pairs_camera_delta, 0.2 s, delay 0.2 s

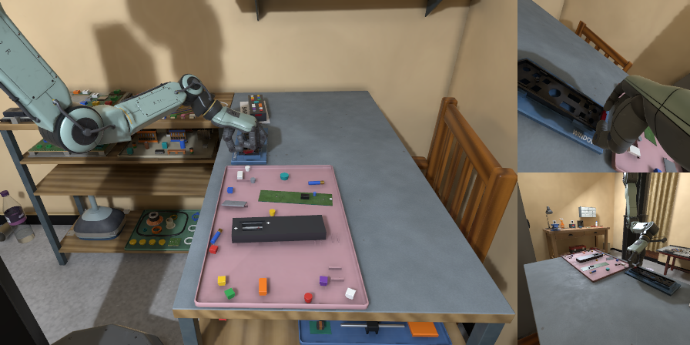R -31 -66 1116, 19 83 52, 98 -13 -16, 13, tips 22 33 129, 23 78 131, 8 52 83, -14 49 74. Camera 1359, -3 -85 -52

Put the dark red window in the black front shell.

position x=+1 y=+3 z=+2 rotation rx=+0.1 ry=-2.3 rz=+6.1 grip=-3 thumb thumb_x=+0 thumb_y=+1 thumb_z=-1 index index_x=+0 index_y=-3 index_z=-1 middle middle_x=+0 middle_y=+0 middle_z=+0 ring ring_x=+0 ring_y=+0 ring_z=+0
